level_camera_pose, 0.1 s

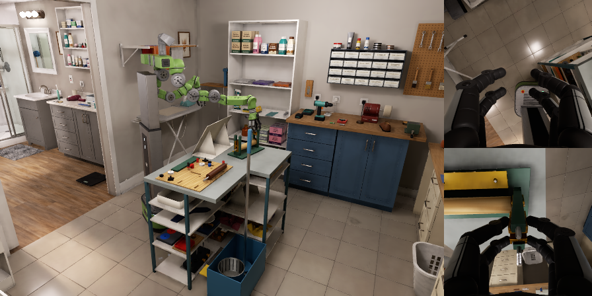R 293 731 2376, 20 97 -17, 66 -1 75, 24, tips 18 -20 146, 18 20 147, -18 20 146, -18 -20 146. L -198 630 2910, 22 97 13, 51 0 -86, 38, tips 18 27 147, 18 -27 147, -18 -28 147, -18 27 147. Base. Camera 896, 0 35 94, 100 -1 0
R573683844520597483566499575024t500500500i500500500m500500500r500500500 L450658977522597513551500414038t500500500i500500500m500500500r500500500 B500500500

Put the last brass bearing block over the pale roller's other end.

R573690844520597483566499575009t500508498i500487496m500488496r500512496 L451658977522597513551500414038i500501500
